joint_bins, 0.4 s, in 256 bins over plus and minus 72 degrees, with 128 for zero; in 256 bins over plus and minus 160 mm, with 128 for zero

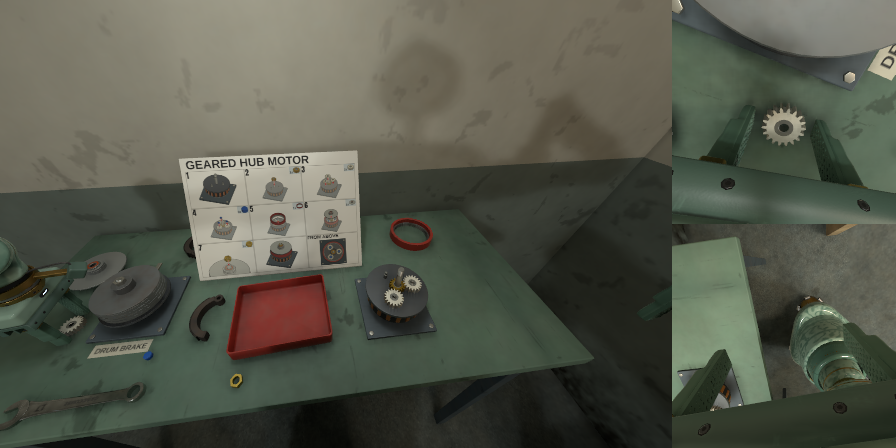R joints 129 85 -90 134 -122 140 -114, 318 -356 234, 0 -1 -100, -92 -38 1, 110. L joints 124 106 -124 98 111 -97 -42, 306 608 12, -1 0 -100, -91 -42 1, 56. Torso joints 276. Base. Camera 175 14 481, 76 13 -64, 17 -99 0

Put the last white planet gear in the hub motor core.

128 128 128 128 128 128 128 255 128 128 128 128 128 128 128 36 128 128 128 128
